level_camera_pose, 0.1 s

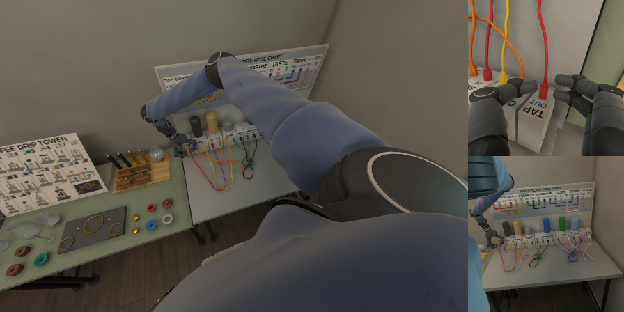R -293 827 674, 29 95 9, -88 31 -37, 26, tips 0 -25 158, 15 24 160, -15 24 160. Base. Head -34 52. Camera 901, 0 79 62, 100 0 0
R427707419529595509412531463026t500500500i500500500m500500500 B500500500 E500500

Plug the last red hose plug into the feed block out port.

R429700408528596508411529463026
